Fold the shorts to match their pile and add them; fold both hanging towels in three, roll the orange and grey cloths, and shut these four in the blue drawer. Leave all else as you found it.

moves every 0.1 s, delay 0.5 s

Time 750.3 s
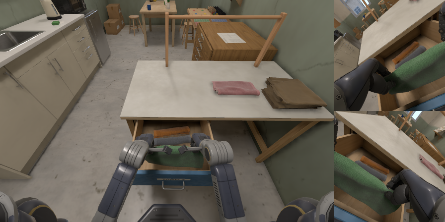C548 R532651321494600500499500600000t515538624i521554626m503552628r487547622l473549609e545634225 L481651320505600500501500400001t517465625i521448626m505450626r487453621l472450610e451634228 E500548

R500516499 L500516500
R501514500 L500515499
R500514499 L499514499
R500512499 L500512499
R500511499 L500511499
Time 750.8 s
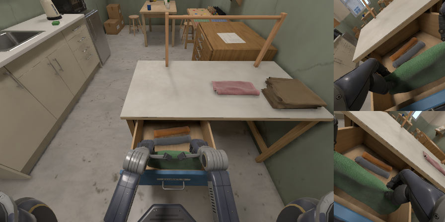C548 R532663319494600499499501600000t515538624i521554626m503552628r487547622l473549609e540631219 L481662319505600500501500400001t517465625i521448626m505450626r487453621l472450610e457632220 E500548

hold
L499501500
R501499499
L499500499
hold
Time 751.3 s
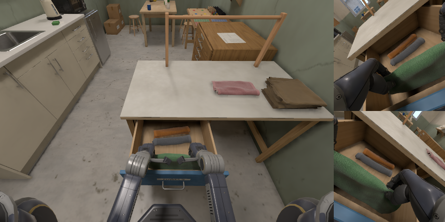C548 R532670320494600500499500600000t515538624i521554626m503552628r487547622l473549609e538630217 L481670319505600500501500400001t517465625i521448626m505450626r487453621l472450610e459631218 E500548

hold
hold
hold
hold
hold
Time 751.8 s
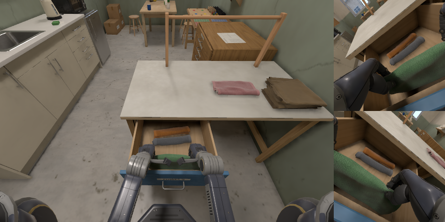C548 R532671319494600500499500600000t515538624i521554626m503552628r487547622l473549609e538630217 L481671319505600500501500400001t517465625i521448626m505450627r487453621l472450610e459631217 E500548

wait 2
R500502500 L500502500
R500505501 L500505500
R501507502 L499507501
R501508502 L499508501
R501508503 L500508502
R502508503500500499500 L500508503
